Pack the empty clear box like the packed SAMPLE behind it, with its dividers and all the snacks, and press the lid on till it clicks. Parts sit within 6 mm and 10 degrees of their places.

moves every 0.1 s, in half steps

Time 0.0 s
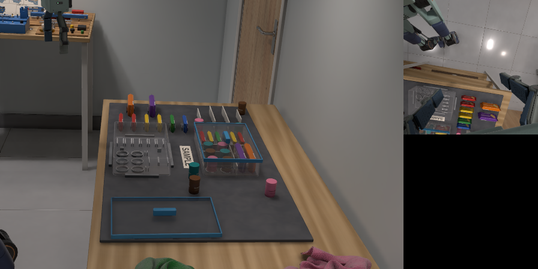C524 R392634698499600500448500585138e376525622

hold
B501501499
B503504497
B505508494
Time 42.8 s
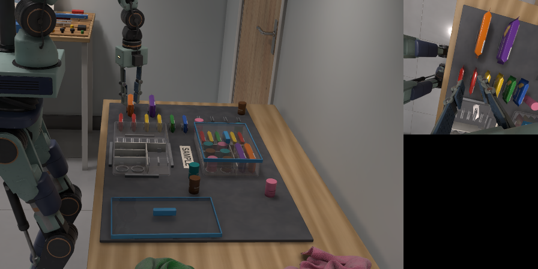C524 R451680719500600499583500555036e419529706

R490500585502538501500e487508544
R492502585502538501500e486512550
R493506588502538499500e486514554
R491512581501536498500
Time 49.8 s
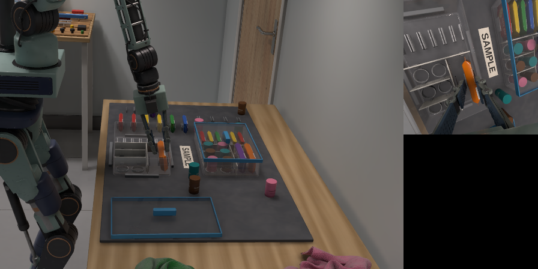C524 R483690645523597503597477511026e433541654

R500480500
R500458500
R500430500
R495432524501500502510
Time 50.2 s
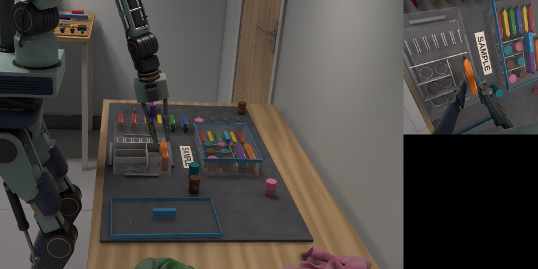C524 R483678646523597503597477511025e428535660

R490462564501500504500
R488490592498500506500
R488498601498500508500
R487498604500500508500e501492569
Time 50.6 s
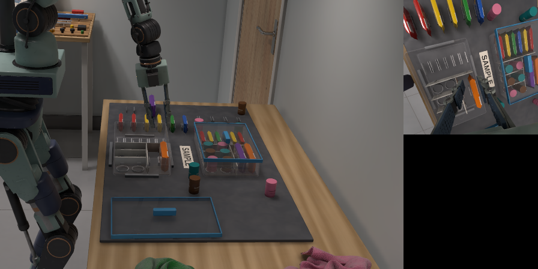C524 R480675665518598502598482511035e426530675

R487500604500500506500
R485500602500500506500
R485500602500500506500
R487500602498500506500
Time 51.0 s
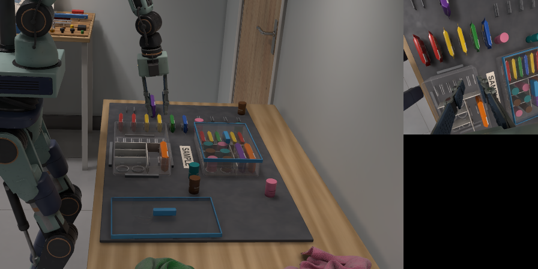C524 R477675688514599502598486511035e424529690

R487502604498498506500
R487502604500498506500
R487500602500500506500
R486500600500500506500
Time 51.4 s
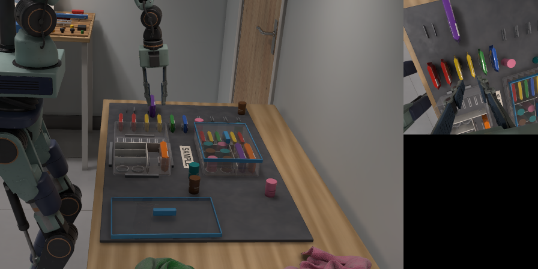C524 R474676708509600501599491512035e422531705

R487500604500500506500
R487500602500500506500
R487502602500500506500
R486508598500500506500
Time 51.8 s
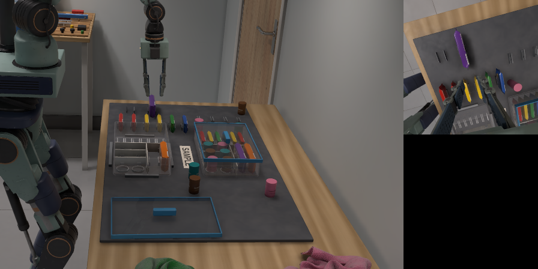C524 R471676733504600500599496512035e419534718

R486514600500500506500
R487526588501500504500
R490542570
R494540542501500502500
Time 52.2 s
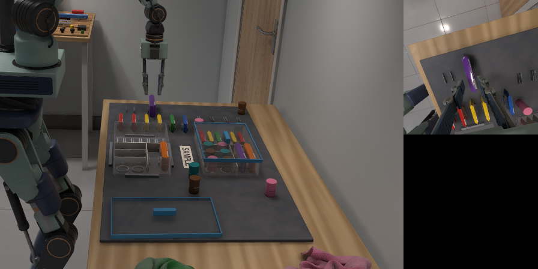C524 R468683751501600499599500512035e420541730

R499520516
R501504504
hold
hold
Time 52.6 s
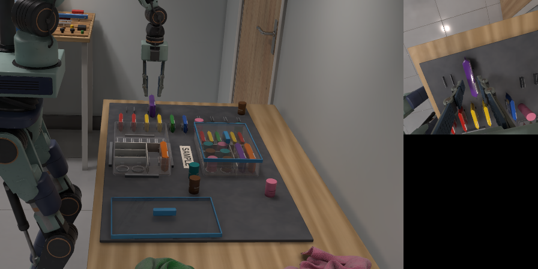C524 R468684752500600500599500512035e421543732

R500510500
R500520500
R500530500
R500532500
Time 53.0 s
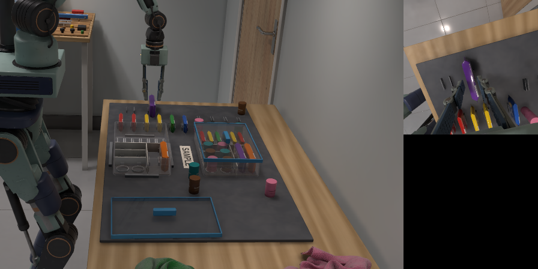C524 R468689752500600500599500512035e423545733

R500520500
R500506500
hold
R498500499500498500482
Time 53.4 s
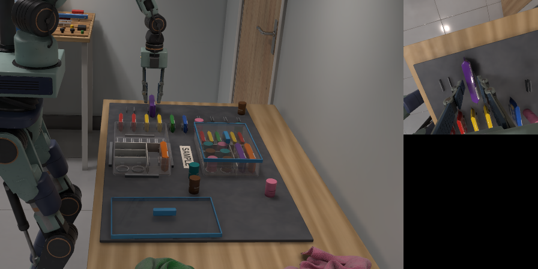C524 R468691752500600500599500512035e424547734

R500500500
hold
hold
hold
